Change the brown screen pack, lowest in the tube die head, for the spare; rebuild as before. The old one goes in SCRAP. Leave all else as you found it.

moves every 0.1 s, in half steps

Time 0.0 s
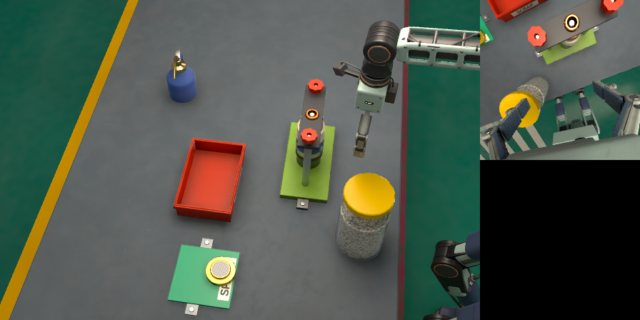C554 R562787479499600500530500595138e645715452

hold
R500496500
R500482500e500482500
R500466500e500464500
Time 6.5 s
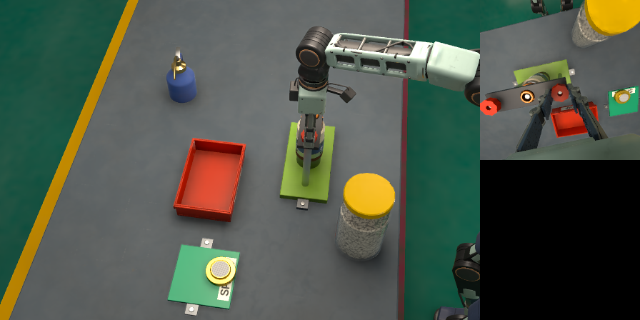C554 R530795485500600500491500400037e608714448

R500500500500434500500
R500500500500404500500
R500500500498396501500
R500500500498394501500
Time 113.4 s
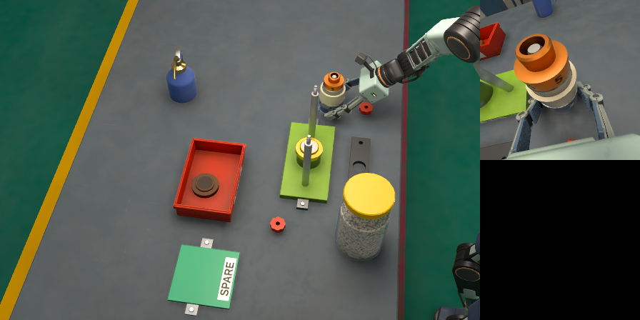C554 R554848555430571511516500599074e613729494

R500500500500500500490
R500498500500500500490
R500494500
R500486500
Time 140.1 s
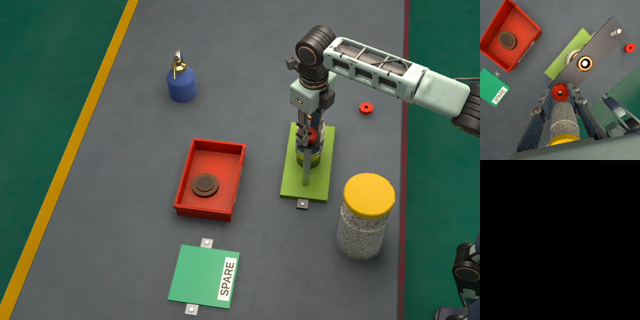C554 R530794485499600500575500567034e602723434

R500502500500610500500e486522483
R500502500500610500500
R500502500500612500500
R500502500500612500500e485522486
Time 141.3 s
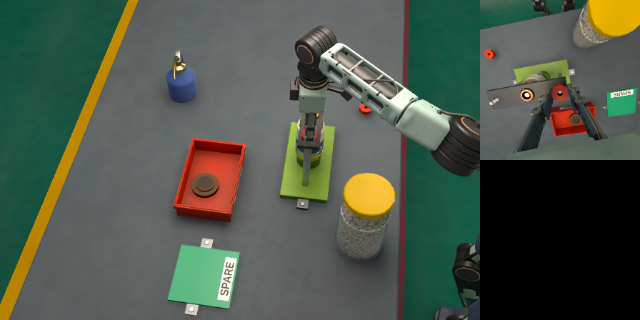C554 R530794484500600500492500400034e595736426

R498502501500522500500
hold
hold
R498502501500500500512
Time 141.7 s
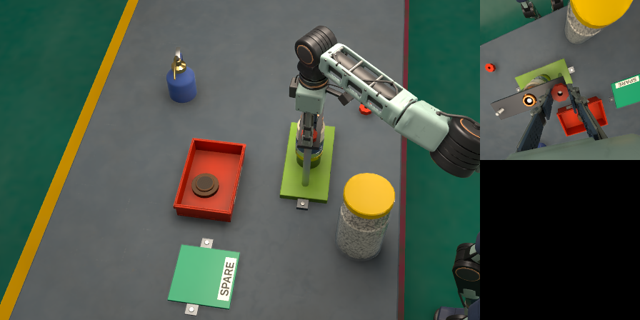C554 R530794484500600500474500404034e594736426

hold
R500500500
hold
R501498502500492500500
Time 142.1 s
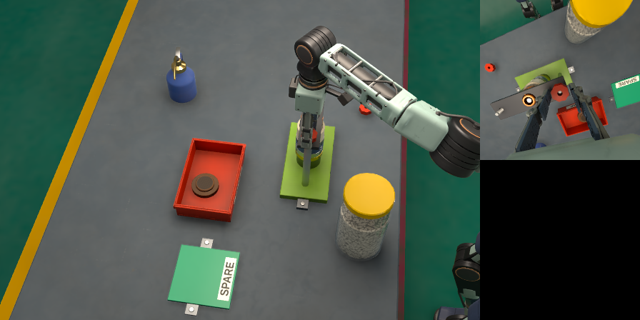C554 R530794484500600500474500404047e594736426

R500500500500454500500
R500500500500414500500e508486504
R500500500500394500500
R500500500500390500500
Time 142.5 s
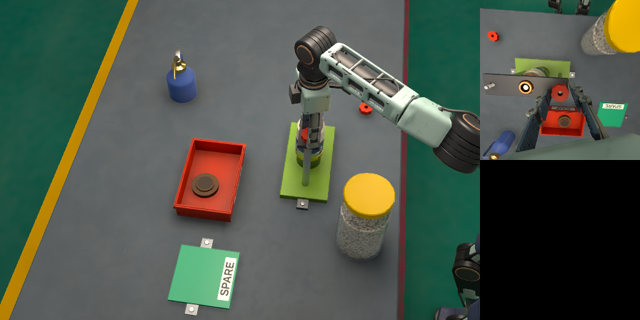C554 R530794485500600500526500404047e596734427

R500500500500390500500e509482509
R500500500500388500500
R500500500500388500500
R500498500500392500500e510480510
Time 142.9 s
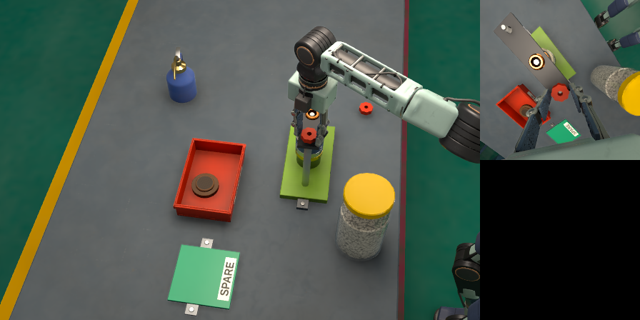C554 R530794485500600500589500454047e598729430

R500500500500390500500
R500502500499388498500
R500500500499392498500e509484516
R500498500498392501500
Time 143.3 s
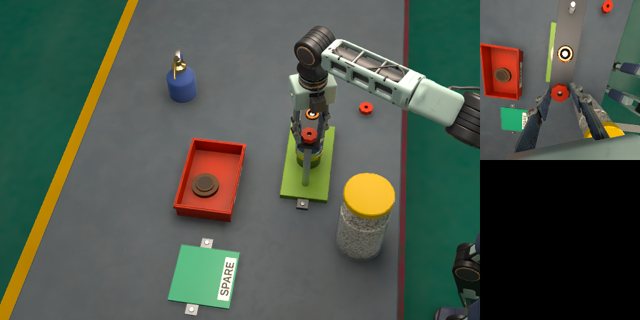C554 R530794485500600500594500533047e600725433

R500500500498390501500
R501500502500390500500e511484515
R500500500500388500500
R500500497500390500500
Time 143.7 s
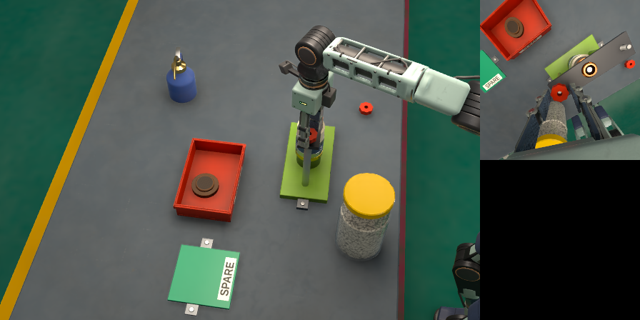C554 R530794485500600500549500587047e603721436

R500498500500390500500
R500500500500388500500e507488517
R498500501500390500500
R499502498499392498500
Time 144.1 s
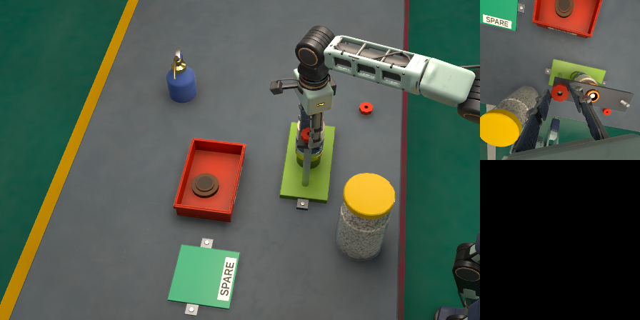C554 R529794485500600500459500591047e605718440

R500500500499390498500
R500500500498390501500e510490517
R500500500498390501500
R502498499500390500500
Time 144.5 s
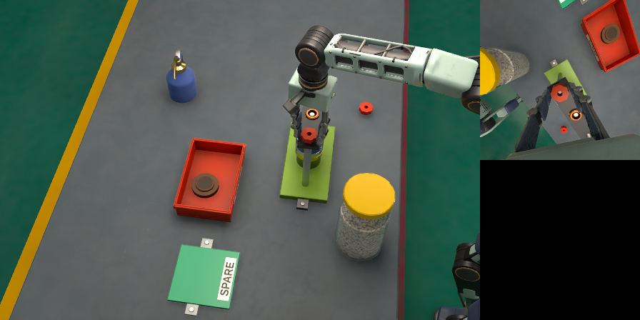C554 R530794485500600500405500532047e607716445

R500498500500392500500
R500500500498390501500e507492517
R500500500498390501500
R500500500500398500500
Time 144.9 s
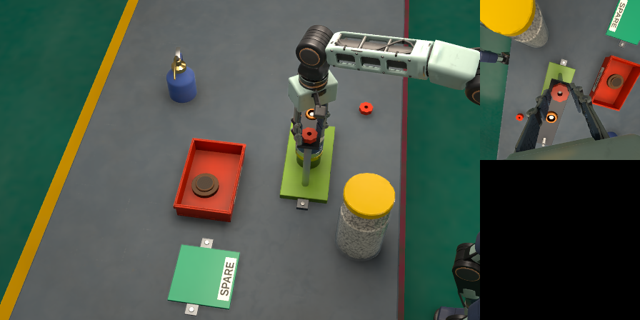C554 R530794484500600500412500453047e609714449

R500500500500434500500
hold
hold
R500500500500500500460
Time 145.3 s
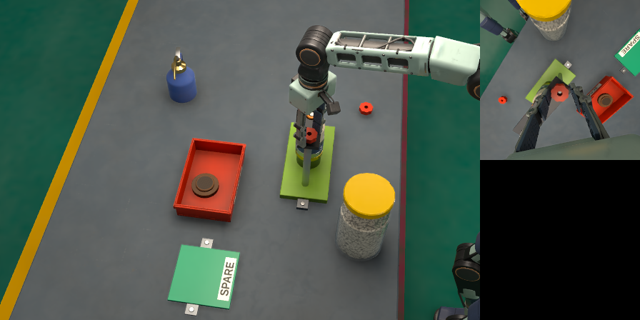C554 R530794484500600500429500430047e610713451

R500500500500500500460
R500500500500500500460
R500500500500500500460
hold
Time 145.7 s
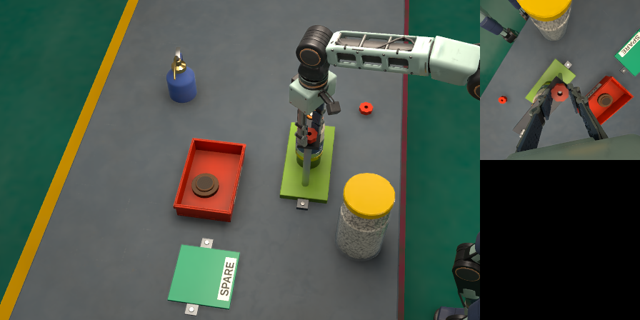C554 R530794485500600500429500429037e610713451

hold
R500500500500508500500
R500500500500546500500
R500500500500588500500
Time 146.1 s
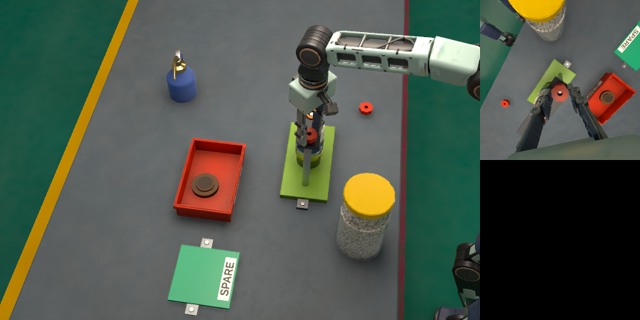C554 R530794485500600500420500441037e609713450

R500500500500606500500e490508475
R500500500502610499500
R500500500502610499500
R500500500502608499500
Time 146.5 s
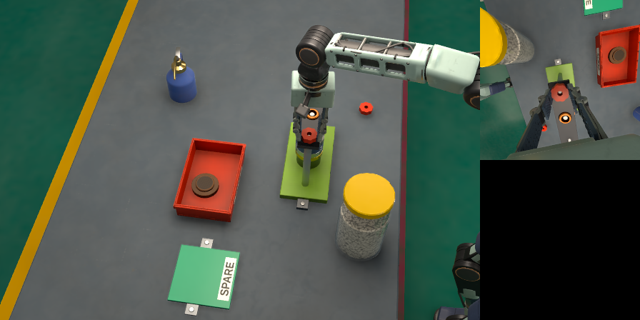C554 R530794485500600500402500517037e608715446

R500500500502608499500e491512477
R500500500502608499500
R500500500502610499500
R500500500502610499500e488514477
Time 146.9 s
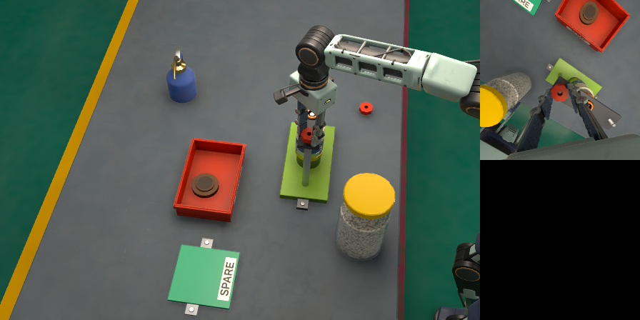C554 R530794485500600500436500577037e606717442

R500500500502612499500
R500500500502608499500
R500500500500610500500e488518479
R500500500500612500500
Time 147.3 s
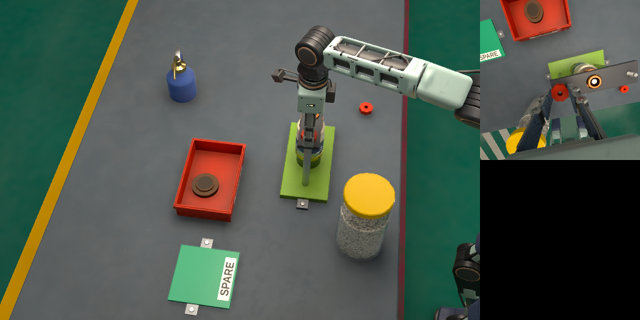C554 R530794485500600500514500599037e603720437

R500500500502610499500
R500500500502610499500
R500500500502610499500e488520479
R500500500502612499500
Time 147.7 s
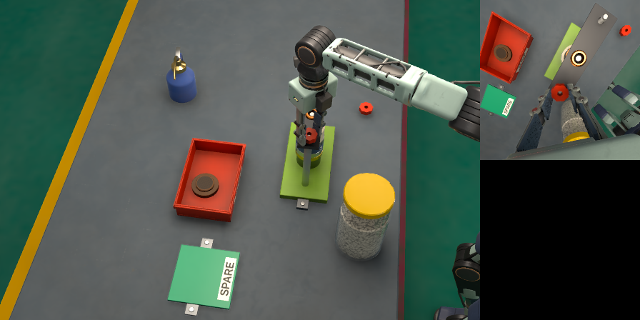C554 R530794485500600500588501548037e601724433

R500500500502610499500
R500500500502610499500e487524482
R500500500502610499500
R500500500502610499500
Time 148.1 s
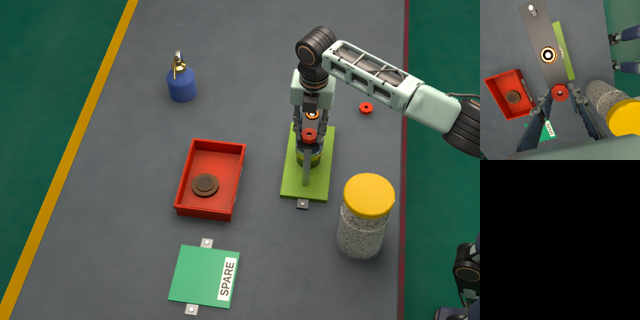C554 R530794485499600500595501469037e599728430

R500500500502612499500e486526488
R500500500502608499500
R500500500500610497500
R500500500500612500500e486524491
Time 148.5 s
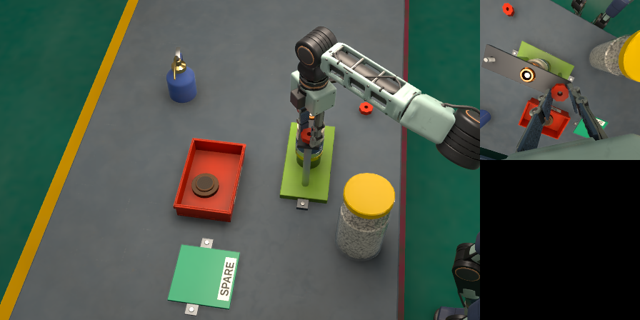C554 R530794484500600500542500409037e596733427

R500500500500610500500
R500500500500604500500
R500500500500564500500
R500500500500524500500
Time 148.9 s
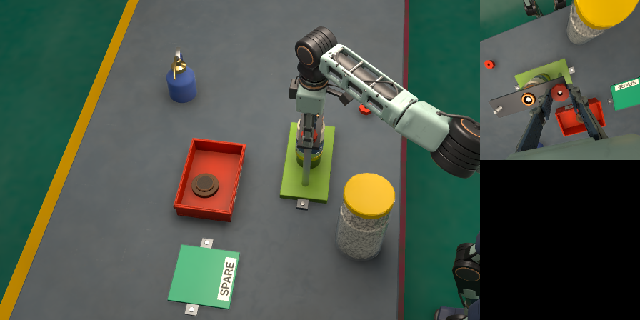C554 R530794484499600500478500402037e595736426

hold
hold
R500500500500500500510
hold
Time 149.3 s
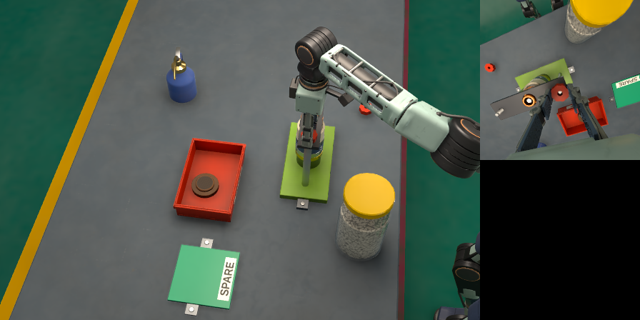C554 R530794484500600500473500404037e595736426

hold
hold
R501500502500492500500
R500500500499454498500e501498504
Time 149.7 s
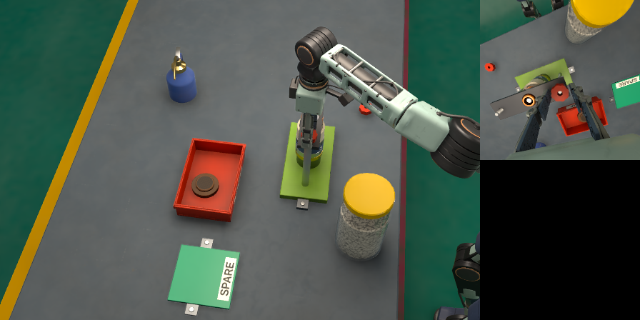C554 R530794484500600500475500403047e595736426

R500500500499414498500
R498500501500394500500
R501500502500388500500e510480507
R500500500500390500500
